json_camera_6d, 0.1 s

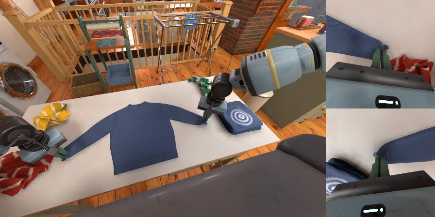R 215 48 580, -1 64 77, -94 -27 22, 4. L -427 195 486, 0 64 77, -59 62 -51, 5. Base. Head -15 50. Camera 1312, 0 -64 -77
{"right": {"position": [0.215, 0.048, 0.580], "rotation": [-0.350, 0.715, -0.605, -0.937, -0.273, 0.219], "gripper": 0.004}, "left": {"position": [-0.427, 0.195, 0.486], "rotation": [0.804, 0.460, -0.377, -0.594, 0.620, -0.512], "gripper": 0.005}, "base": [0.000, 0.000, 0.000], "head": [-0.261, 0.874]}

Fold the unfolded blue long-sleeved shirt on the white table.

{"right": {"position": [0.190, 0.032, 0.560], "rotation": [-0.240, 0.741, -0.627, -0.971, -0.189, 0.149], "gripper": 0.000}, "left": {"position": [-0.427, 0.198, 0.488], "rotation": [0.804, 0.458, -0.379, -0.594, 0.621, -0.511], "gripper": 0.006}, "base": [0.000, 0.000, 0.000], "head": [-0.261, 0.873]}
